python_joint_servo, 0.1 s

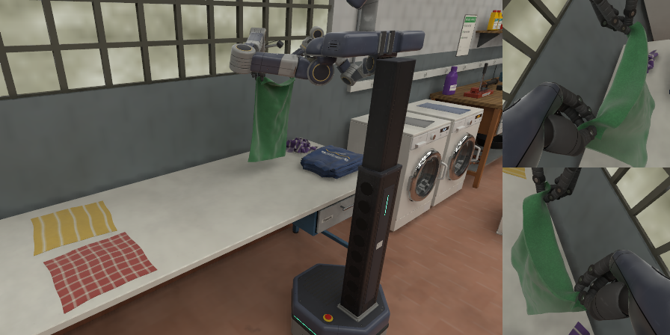R joints 26 74 -46 95 65 -97 9, 514 -76 1340, 0 0 -100, 74 67 0, 0, tips 15 48 122, 25 56 126, 3 55 126, -12 49 122, -27 51 110. L joints 51 100 -74 95 98 -67 5, 514 138 1339, 0 0 -100, -74 67 -1, 1, tips 18 -43 122, 23 -59 125, 3 -58 125, -13 -53 121, -28 -55 109. Torso joints 810. Base. Camera -828 1268 1611, 72 -57 -40, -62 -78 0
right.servo_j([0.458, 1.299, -0.798, 1.651, 1.133, -1.699, 0.166])
right.gripper.move(0.000)
right.move_thumb(0.015, 0.048, 0.122)
right.move_index(0.025, 0.056, 0.126)
right.move_middle(0.003, 0.055, 0.126)
right.move_ring(-0.012, 0.049, 0.122)
right.move_little(-0.027, 0.051, 0.110)
left.servo_j([0.891, 1.739, -1.295, 1.665, 1.715, -1.174, 0.085])
left.gripper.move(0.001)
left.move_thumb(0.018, -0.043, 0.122)
left.move_index(0.023, -0.059, 0.125)
left.move_middle(0.003, -0.058, 0.125)
left.move_ring(-0.013, -0.053, 0.121)
left.move_little(-0.028, -0.055, 0.109)
torso.move(0.810)
base.move(0.000, 0.000, 0.000)

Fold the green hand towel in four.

right.servo_j([0.458, 1.300, -0.797, 1.651, 1.134, -1.700, 0.166])
right.move_thumb(0.019, 0.073, 0.107)
right.move_index(0.019, 0.036, 0.117)
right.move_middle(0.005, 0.046, 0.121)
right.move_ring(-0.013, 0.050, 0.122)
left.servo_j([0.891, 1.740, -1.294, 1.664, 1.716, -1.175, 0.086])
left.gripper.move(0.000)
left.move_thumb(0.020, -0.069, 0.108)
left.move_index(0.020, -0.040, 0.117)
left.move_middle(0.005, -0.050, 0.121)
left.move_ring(-0.013, -0.054, 0.121)
